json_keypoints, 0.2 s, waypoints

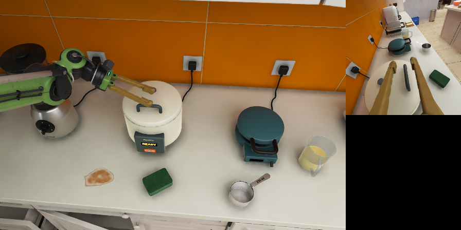R 534 633 1186, 87 1 -49, 2 -100 0, 42. Camera 685 28 1834, -7 63 -77, 99 10 -1
{"arm": {"points": [428.9, 631.0, 1244.6, 533.3, 663.9, 1186.3, 534.3, 601.7, 1186.3]}}

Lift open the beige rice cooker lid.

{"arm": {"points": [427.6, 631.6, 1237.6, 533.1, 664.3, 1181.1, 534.0, 602.1, 1181.2]}}
